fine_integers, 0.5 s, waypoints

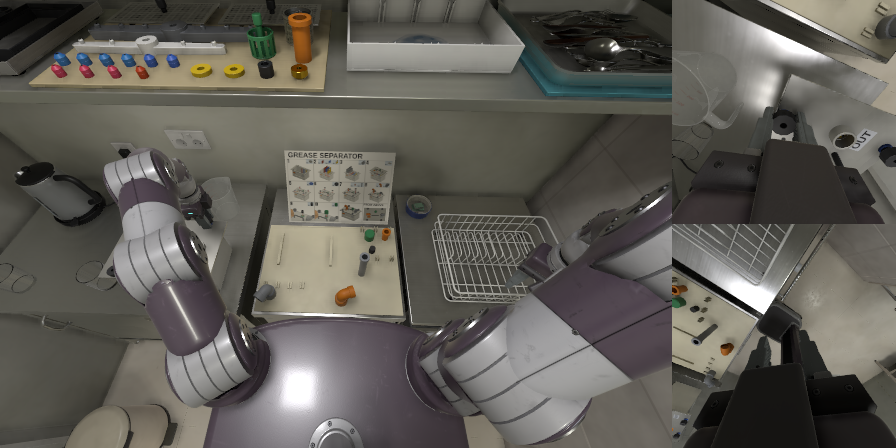R 218 -395 357, 0 0 -100, -70 -71 0, 42. L 494 446 182, 0 0 -100, -98 -17 0, 31. Base. Camera 13 3 902, 55 2 -83, 3 -100 0
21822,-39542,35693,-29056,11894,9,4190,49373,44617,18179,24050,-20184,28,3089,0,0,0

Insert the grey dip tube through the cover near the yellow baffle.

21813,-39569,35689,-29043,11888,12,4190,49390,44630,18770,23886,-20359,18,4190,-1,-4,-2
